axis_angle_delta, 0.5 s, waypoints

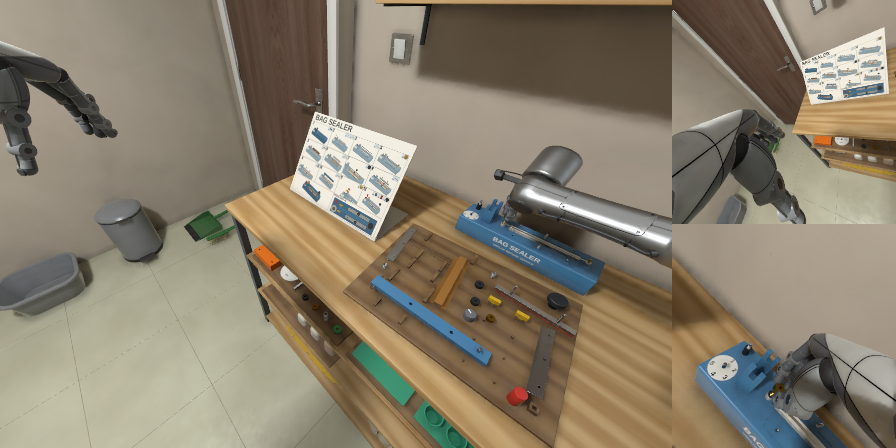R 761 -457 101, 2 -1 -100, 86 -51 2, 8, tips 16 37 134, 26 63 135, 7 59 135, -11 47 60. L 472 399 414, 0 0 -100, -100 0 0, 104, tips 9 10 133, 25 -112 135, 6 -113 135, -11 -113 131. Base. Camera 139 5 569, 76 5 -65, 6 -100 0

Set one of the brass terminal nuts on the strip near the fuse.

right position: -0.1 0.0 -0.8; rotation: -0.01 -0.62 0.79 0.7; gripper: 0.0; thumb: -0.3 1.1 -0.3; index: -0.2 -0.8 -0.3; middle: 0.0 -0.2 -0.1; ring: 0.0 0.0 0.0
left position: 0.0 0.0 0.0; rotation: -0.45 0.89 0.01 0.1
base: 0.0 0.0 0.0
